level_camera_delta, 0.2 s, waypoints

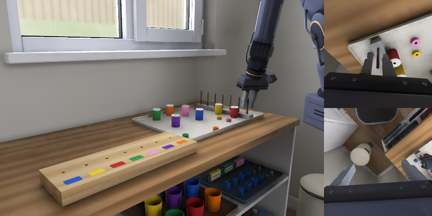R 602 -2 955, 0 100 0, -100 0 -8, 110. L 342 229 1026, -8 97 25, -96 -1 -27, 22. Base. Camera 289, 0 23 97, 100 0 0

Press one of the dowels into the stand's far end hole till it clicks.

R500500499500500500500 L500490500499501499478 B500500500
